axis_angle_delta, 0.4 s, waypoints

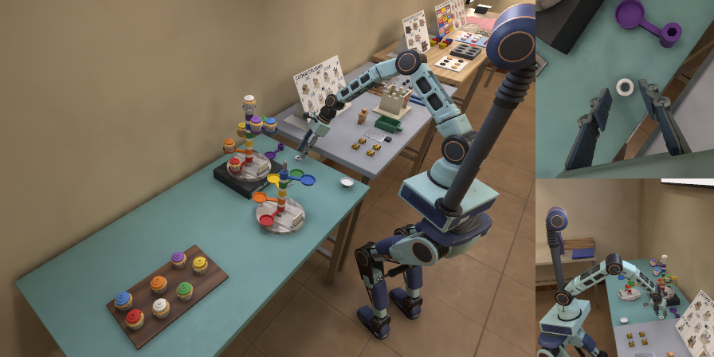R 589 280 54, 14 41 -90, 94 -34 -1, 48. Base. Camera -481 1109 996, 66 -39 -64, -48 -87 4

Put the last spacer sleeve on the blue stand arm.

position: 0.3 1.0 -2.1; rotation: 0.07 -0.79 -0.60 0.5
base: 0.0 0.0 0.0
